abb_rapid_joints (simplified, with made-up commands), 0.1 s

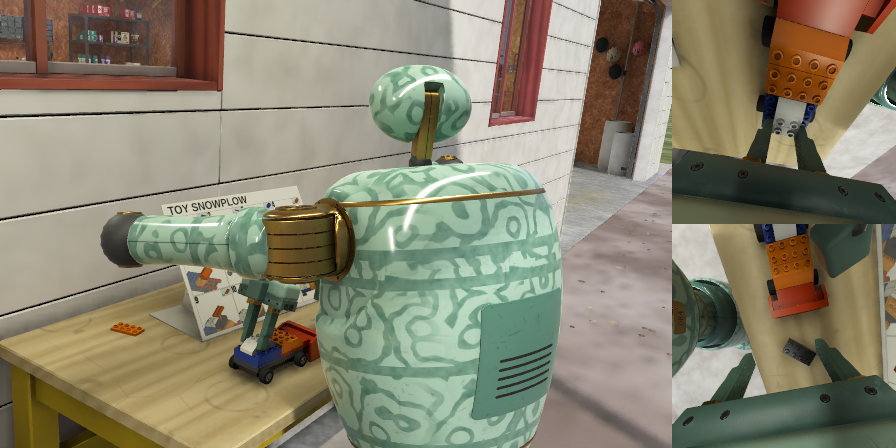R joints 108 28 -99 129 114 -84 18, 357 -37 109, -6 20 -98, 96 28 0, 84. L joints 93 33 -94 133 136 -135 -102, 337 167 71, -8 32 -94, -96 -27 -1, 31. Torso joints 216. Base. Camera -621 733 590, 77 -59 -25, -59 -80 8
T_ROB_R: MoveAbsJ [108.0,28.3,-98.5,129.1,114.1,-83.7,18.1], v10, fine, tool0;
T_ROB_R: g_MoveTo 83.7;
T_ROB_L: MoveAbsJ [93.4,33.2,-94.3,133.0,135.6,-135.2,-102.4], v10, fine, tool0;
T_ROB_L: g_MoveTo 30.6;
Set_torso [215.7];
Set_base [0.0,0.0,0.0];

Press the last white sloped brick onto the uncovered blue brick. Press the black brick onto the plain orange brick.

T_ROB_R: MoveAbsJ [108.3,28.3,-98.5,129.2,114.3,-83.8,18.3], v20, fine, tool0;
T_ROB_L: MoveAbsJ [93.6,33.2,-94.5,133.4,135.6,-135.0,-102.0], v20, fine, tool0;
T_ROB_L: g_MoveTo 45.6;
Set_base [-0.1,0.0,0.0];
